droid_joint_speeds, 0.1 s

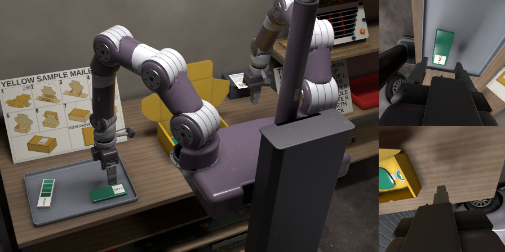R joints 9 27 44 79 1 30 -9, 456 -252 1012, 0 0 -100, -2 -100 0, 0. L joints 31 39 31 102 5 7 53, 342 358 944, 0 -1 -100, 100 -2 0, 69. Torso joints 868. Base. Camera -860 650 2050, 72 -35 -60, -41 -91 3

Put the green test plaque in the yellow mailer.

[0.00, -0.02, 0.01, 0.02, 0.00, -0.01, 0.00, 1.00, 0.03, 0.25, 0.08, -0.22, 0.05, -0.12, -0.07, 0.26, 0.000, 0.000, 0.000, 0.00]
